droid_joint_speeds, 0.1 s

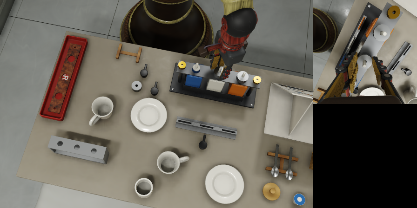R joints -49 23 31 83 0 43 -94, 429 466 157, 0 0 -100, 59 81 0, 34. Torso joints 255. Camera 965 582 1221, -29 -19 -94, -57 82 0

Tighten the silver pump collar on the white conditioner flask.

[0.00, -0.02, 0.01, 0.02, -0.01, -0.01, 2.23, 0.81, 0.000]
